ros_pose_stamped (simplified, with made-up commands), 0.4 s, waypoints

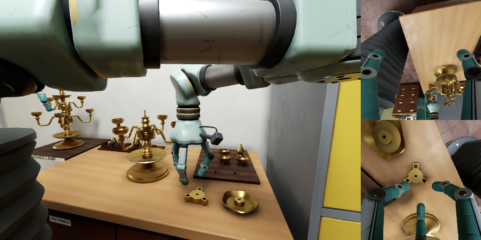R 293 -424 976, 0 0 -100, -17 99 0, 51, tips 0 -34 147, 29 16 147, -29 17 146. L 429 73 1153, -14 -28 -95, 99 4 -15, 142, tips 0 82 147, 71 -41 147, -71 -41 147. Base. Camera -133 -394 1198, 98 -2 -18, -3 -100 -2
right_pose: {position: {x: 0.2930, y: -0.4241, z: 0.9760}, orientation: {x: 0.083, y: -0.997, z: -0.002, w: 0.000}}
right_gripper: {position: 0.0507}
right_thumb: {thumb_x: 0.0000, thumb_y: -0.0335, thumb_z: 0.1470}
right_index: {index_x: 0.0289, index_y: 0.0164, index_z: 0.1469}
right_middle: {middle_x: -0.0287, middle_y: 0.0166, middle_z: 0.1462}
left_pose: {position: {x: 0.4289, y: 0.0730, z: 1.1531}, orientation: {x: 0.675, y: 0.721, z: -0.150, w: 0.045}}
left_gripper: {position: 0.1421}
left_thumb: {thumb_x: 0.0000, thumb_y: 0.0820, thumb_z: 0.1466}
left_index: {index_x: 0.0711, index_y: -0.0410, index_z: 0.1465}
left_middle: {middle_x: -0.0711, middle_y: -0.0410, middle_z: 0.1465}
base: {forward: 0.0000, left: 0.0000, turn_left: 0.000}

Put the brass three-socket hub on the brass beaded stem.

right_pose: {position: {x: 0.2870, y: -0.4456, z: 0.9459}, orientation: {x: 0.071, y: -0.997, z: 0.000, w: -0.002}}
right_index: {index_x: 0.0289, index_y: 0.0163, index_z: 0.1470}
right_middle: {middle_x: -0.0289, middle_y: 0.0168, middle_z: 0.1461}
left_pose: {position: {x: 0.4292, y: 0.0729, z: 1.1530}, orientation: {x: 0.675, y: 0.721, z: -0.150, w: 0.045}}
base: {forward: -0.0001, left: -0.0002, turn_left: 0.000}
